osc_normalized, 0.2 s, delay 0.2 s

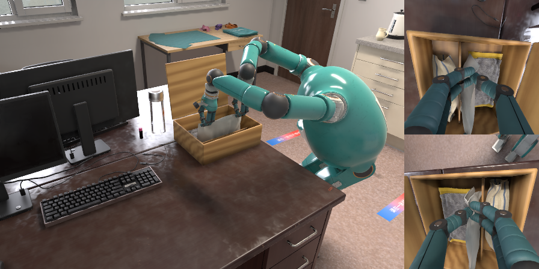R 456 87 145, 10 -21 -97, -65 73 -23, 0, tips 0 -6 145, 12 5 146, -12 3 146. L 607 214 149, 20 -13 -97, 64 -73 23, 0, tips 0 6 145, 12 -3 146, -12 -4 147. Base. Camera 462 1430 810, 11 -85 -51, -99 -13 1

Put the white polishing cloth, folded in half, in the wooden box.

[0.049, -0.056, -0.059, -0.039, -0.019, -0.013, 1.00, 0.000, 0.000, 0.000, 0.000, 0.000, 0.000, 0.000, 0.000, 0.000, 0.045, -0.054, -0.059, -0.026, -0.031, 0.002, 1.00, 0.000, 0.000, 0.000, 0.000, 0.000, 0.000, 0.000, 0.000, 0.000, 0.000, 0.000, 0.000]
